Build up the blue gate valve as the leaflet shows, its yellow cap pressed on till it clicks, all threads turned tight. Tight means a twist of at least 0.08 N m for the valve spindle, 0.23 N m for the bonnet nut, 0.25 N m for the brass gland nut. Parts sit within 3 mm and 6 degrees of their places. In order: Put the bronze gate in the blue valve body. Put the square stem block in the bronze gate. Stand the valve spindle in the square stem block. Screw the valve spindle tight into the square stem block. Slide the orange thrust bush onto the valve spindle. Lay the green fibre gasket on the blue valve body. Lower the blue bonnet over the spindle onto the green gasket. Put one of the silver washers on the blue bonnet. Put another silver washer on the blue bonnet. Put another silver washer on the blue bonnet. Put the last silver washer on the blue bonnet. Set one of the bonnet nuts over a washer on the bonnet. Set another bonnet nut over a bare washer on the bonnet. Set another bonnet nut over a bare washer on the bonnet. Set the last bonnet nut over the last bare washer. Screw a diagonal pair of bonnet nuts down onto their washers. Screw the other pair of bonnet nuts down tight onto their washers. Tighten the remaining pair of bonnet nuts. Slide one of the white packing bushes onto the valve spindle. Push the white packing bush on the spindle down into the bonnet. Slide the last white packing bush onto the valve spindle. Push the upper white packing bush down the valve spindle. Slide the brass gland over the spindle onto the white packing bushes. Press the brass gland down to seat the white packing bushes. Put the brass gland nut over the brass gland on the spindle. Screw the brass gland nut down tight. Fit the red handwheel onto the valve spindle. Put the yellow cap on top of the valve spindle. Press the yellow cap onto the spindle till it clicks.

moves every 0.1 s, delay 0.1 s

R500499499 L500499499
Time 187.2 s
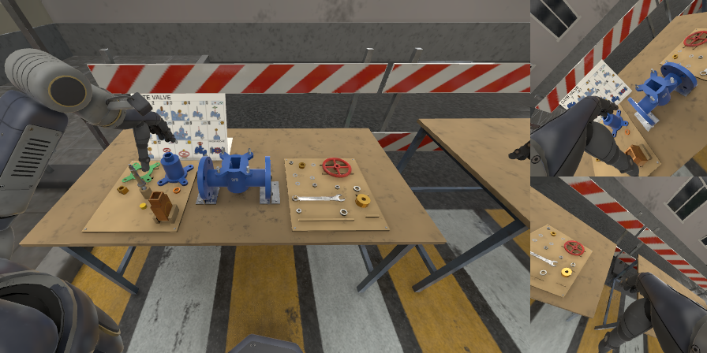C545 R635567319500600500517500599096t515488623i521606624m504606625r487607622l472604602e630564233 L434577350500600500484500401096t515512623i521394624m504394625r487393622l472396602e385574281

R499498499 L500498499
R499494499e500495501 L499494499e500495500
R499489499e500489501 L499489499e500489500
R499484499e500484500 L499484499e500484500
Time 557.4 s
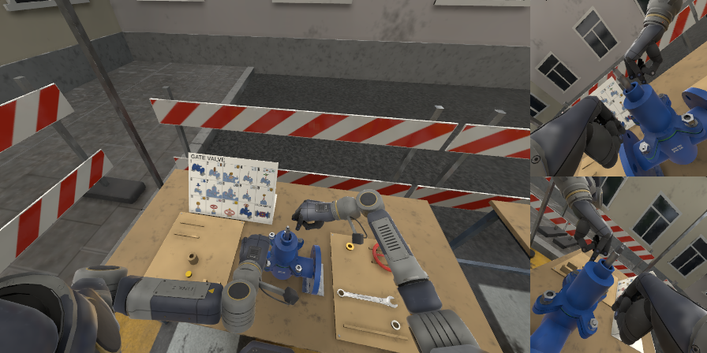C545 R529650340463593506409463517000t521544580i517548624m506543575r490540566l477539560e585622261 L499650319506593537484538409000t521456580i518452625m506456574r490460566l478461560e413616281

hold
hold
Re508496501
Re516491502
Re519487503
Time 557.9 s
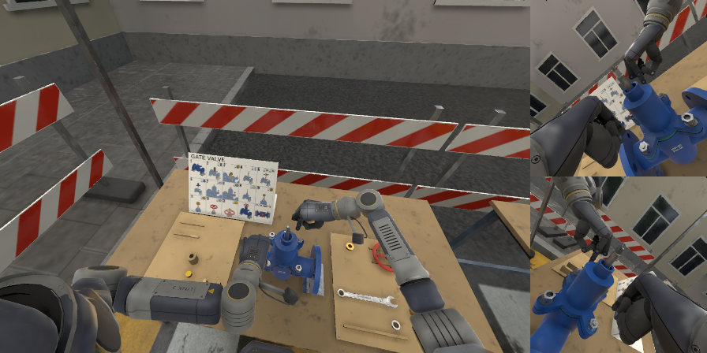C545 R529650340463593506409463517000t521544580i517548624m506543575r490540566l477539560e586621261 L499650319506593537484538409000t521456580i518452625m506456574r490460566l478461560e413616281

Re519486504
Re518485505
R499499499e518483505
Re517482506
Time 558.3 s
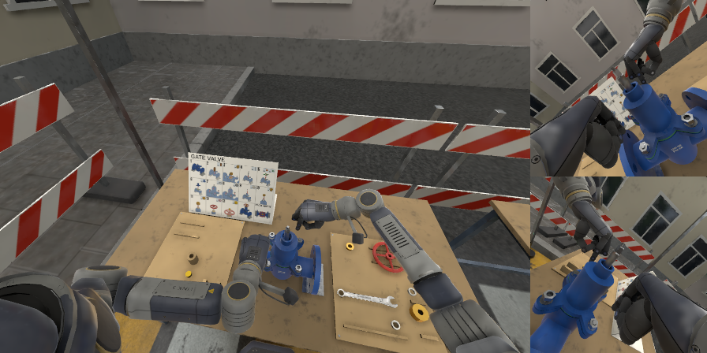C545 R529650340463593506409463517000t521544580i517548624m506543575r490540566l477539560e595615262 L499650319506593537484538409000t521456580i518452625m506456574r490460566l478461560e413616281

Re516483506
hold
hold
hold
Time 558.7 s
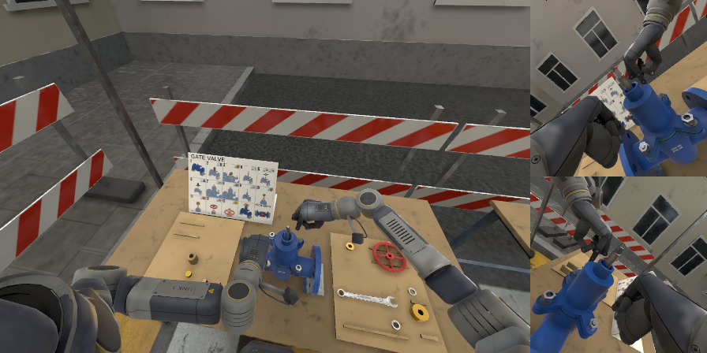C545 R529650340463593506409463517000t521544580i517548624m506543575r490540566l477539560e601609264 L499650319506593537484538409000t521456580i518452625m506456574r490460566l478461560e413616281

R505498497500506500500e505501490 L496499504500506500500
R510497495500512500500e509504478 L492498509500513500500
R515496493500519500500e511508467 L488498513500519500500
R519494492500524500500e511509459 L486498517500524499500
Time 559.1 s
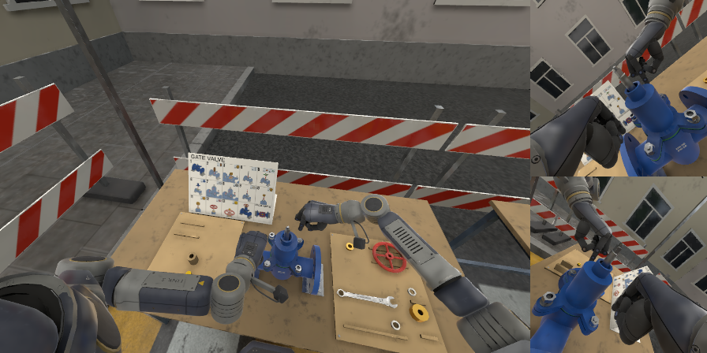C545 R532650338464593511412463528000t521544580i517548624m506543575r490540566l477539560e603610259 L497650322511593536472538412000t521456580i518452625m506456574r490460566l478461560e407610283

R520493490500527500500e508508456 L484497518500527499500
R519493489500528500500e505507456 L484497518500527500500
R514493486500528500500e499508458 L486497515499522500500
R508494483500527500500e488514458 L490498512499516500500
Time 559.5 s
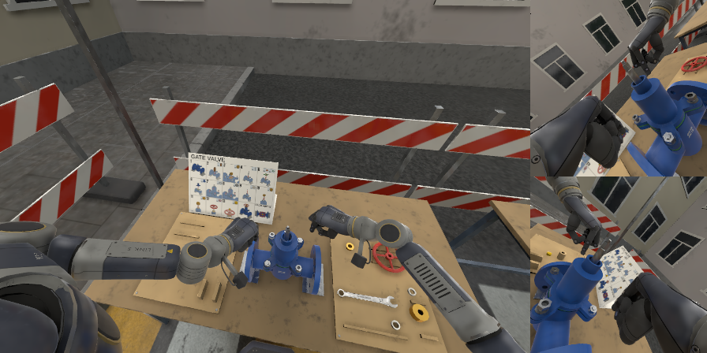C545 R541647335472593524431463562000t521544580i517548624m506543575r490540566l477539560e607614240 L491649330524593529440538429000t521456580i518452625m506456574r490460566l478461560e392584287

R501494480500526500500e470524458 L494498506500510499500
R495495478500525500500 L497499502500505499500
R492494478500524499500e453524465 L498499501500502500500
R488494477499522499500e467513474
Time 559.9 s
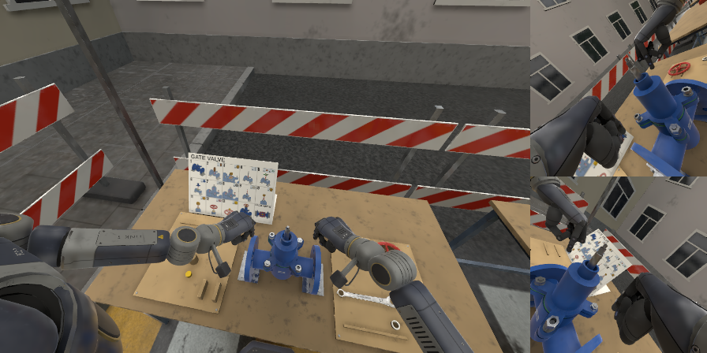C545 R541644327482592534460462583000t521544580i517548624m506543575r490540566l477539560e594623221 L489649332528593525432537437000t521456580i518452625m506456574r490460566l478461560e389577286

R486496476499520499500e483504483 L501500499
R485497477499520499500e496500493
R484498476499519499500e506499507
R483498476500518500500e515499524
